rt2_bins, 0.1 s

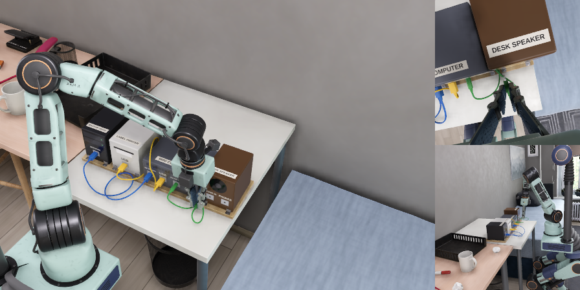R 324 -210 822, 14 0 -99, 4 -100 1, 10. Base. Camera -449 -637 1815, 67 32 -66, 46 -89 4

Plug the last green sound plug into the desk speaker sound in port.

0 128 128 128 128 128 128 254 128 128 128
